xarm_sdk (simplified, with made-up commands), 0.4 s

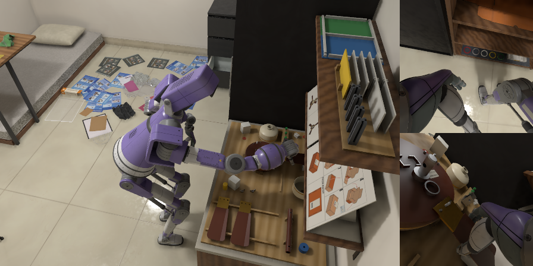R 727 -69 859, 32 -8 -94, 20 98 -1, 65, tips 15 20 127, 20 101 124, 4 99 125, -13 100 121. L 122 312 540, -59 -53 -60, -65 -12 75, 96, tips 15 12 123, 21 -106 124, 4 -106 125, -13 -107 122. Base. Camera 219 -1171 2181, 0 71 -71, 100 -2 -1
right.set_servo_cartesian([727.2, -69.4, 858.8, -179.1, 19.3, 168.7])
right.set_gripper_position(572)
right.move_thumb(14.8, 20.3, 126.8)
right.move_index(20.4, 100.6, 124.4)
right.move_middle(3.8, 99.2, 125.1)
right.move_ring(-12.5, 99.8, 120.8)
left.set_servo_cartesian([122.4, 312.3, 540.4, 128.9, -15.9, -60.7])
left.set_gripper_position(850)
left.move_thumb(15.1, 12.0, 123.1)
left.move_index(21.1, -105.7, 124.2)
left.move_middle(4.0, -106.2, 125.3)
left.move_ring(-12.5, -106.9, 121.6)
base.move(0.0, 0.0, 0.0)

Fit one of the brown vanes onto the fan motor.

right.set_servo_cartesian([727.0, -69.5, 858.5, -179.1, 19.3, 168.7])
right.set_gripper_position(652)
right.move_thumb(15.8, 17.3, 124.8)
right.move_index(20.4, 103.9, 124.3)
right.move_middle(3.8, 109.3, 124.3)
right.move_ring(-12.5, 107.8, 119.2)
base.move(0.0, 0.1, 0.0)
